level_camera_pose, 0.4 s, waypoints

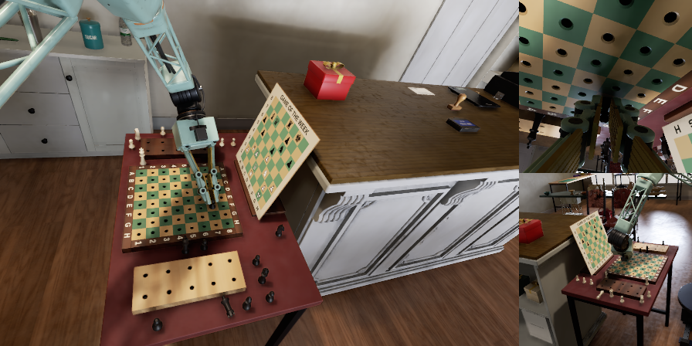R -40 612 562, 37 68 -64, 87 0 50, 11. Base. Camera 662, 12 65 75, 98 -19 0
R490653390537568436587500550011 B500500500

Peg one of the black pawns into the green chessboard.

R490653390537569437586500550026 B499500500
